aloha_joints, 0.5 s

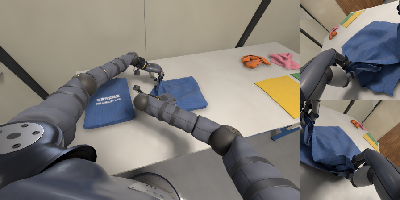R joints 57 -14 -89 73 8 -113 109, 508 111 870, 23 -15 -96, 81 -52 28, 2, tips 16 43 122, 22 59 125, 4 60 125, -13 55 122, -28 57 109. L joints 59 36 -60 50 114 -55 -71, 679 232 868, 13 -23 -96, -47 84 -27, 1, tips 17 -43 122, 23 -59 126, 4 -59 125, -12 -53 122, -27 -55 109. Torso joints 713. Base. Head 25 52. Camera 118 32 1417, 56 26 -79, 42 -91 0
[1.034, 0.631, -1.055, 0.878, 1.993, -0.956, -1.240, 0.01, 0.017, -0.043, 0.122, 0.023, -0.059, 0.126, 0.004, -0.059, 0.125, -0.012, -0.053, 0.122, -0.027, -0.055, 0.109, 1.000, -0.242, -1.548, 1.273, 0.138, -1.968, 1.902, 0.02, 0.016, 0.043, 0.122, 0.022, 0.059, 0.125, 0.004, 0.060, 0.125, -0.013, 0.055, 0.122, -0.028, 0.057, 0.109, 0.713, 0.000, 0.000, 0.000, 0.435, 0.909]

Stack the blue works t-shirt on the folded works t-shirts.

[1.059, 0.570, -1.100, 0.812, 1.932, -0.953, -1.212, 0.00, 0.019, -0.067, 0.110, 0.020, -0.042, 0.118, 0.005, -0.050, 0.122, -0.012, -0.054, 0.122, -0.027, -0.056, 0.109, 0.999, -0.242, -1.548, 1.273, 0.138, -1.968, 1.902, 0.00, 0.019, 0.068, 0.109, 0.021, 0.044, 0.119, 0.004, 0.051, 0.121, -0.013, 0.055, 0.122, -0.028, 0.058, 0.109, 0.713, 0.000, 0.000, 0.000, 0.433, 0.909]
